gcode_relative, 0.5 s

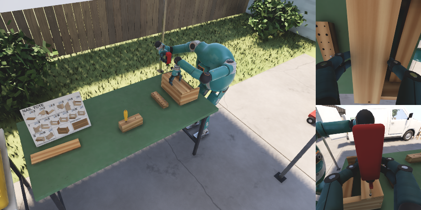R 435 -191 301, 15 97 -21, 99 -15 1, 35, tips 0 -24 144, 12 28 147, -12 28 147. L 451 -30 153, 0 0 -100, -100 3 0, 79, tips 0 51 145, 12 -45 146, -12 -45 146. Base. Camera 1529 1197 1359, -43 -59 -68, -83 55 5

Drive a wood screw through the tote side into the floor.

T1 G91 G1 X0.0 Y0.0 Z0.0 A0.0 B0.0 C0.0 S19.9
T2 G91 G1 X0.0 Y0.0 Z0.0 A0.0 B0.0 C0.0 S63.8
